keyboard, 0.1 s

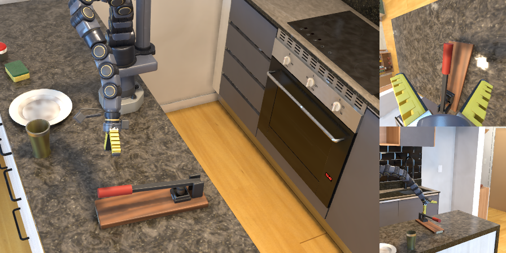R -147 1007 1055, 4 80 -60, -27 59 76, 88. Camera 1202, 5 65 76, 100 -7 0

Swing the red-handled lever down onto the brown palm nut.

esc
